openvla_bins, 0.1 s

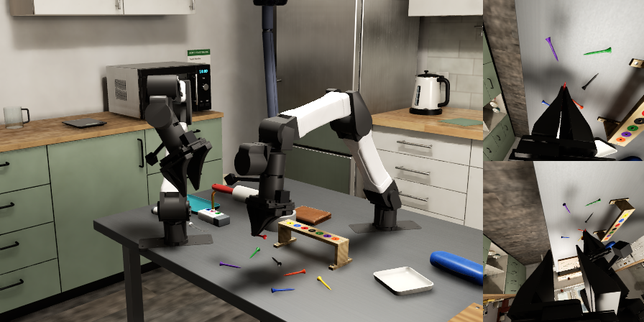R -124 66 1308, 50 87 -2, 58 -32 74, 42. L 32 169 1320, -8 99 9, 77 0 64, 3. Camera 577, -1 -97 -24

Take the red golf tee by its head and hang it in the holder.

134 128 127 133 124 126 143 131 118 138 119 152 135 0
